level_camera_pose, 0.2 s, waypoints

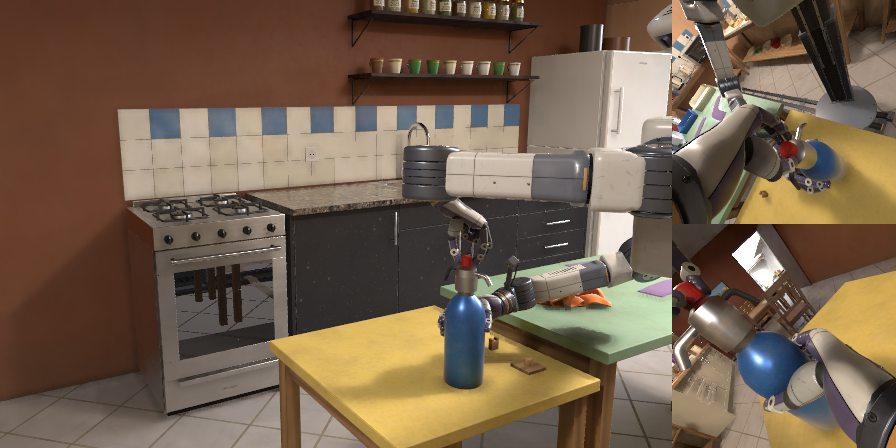R 294 501 1301, -35 21 -91, -93 0 36, 86, tips 15 -1 125, 21 103 125, 4 98 126, -13 98 122, -28 95 107. L 294 342 1300, 0 100 -1, -99 0 13, 25, tips 14 -25 124, 24 -65 126, 6 -65 125, -10 -43 56, -22 -42 51. Base. Camera 641, 0 20 98, 100 1 0
R573625575465521409407500536086t500500500i500500500m500500500r500500500l500500500 L574585575500600499401500513025t500500500i500500500m500500500r500500500l500500500 B500500500

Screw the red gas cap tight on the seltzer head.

R573625575465521409407501536071t500531500i500492502m500487499r500494501l500501499 L574585575500600499407500464037t501504500i500493500m500494501r500502506l500502505
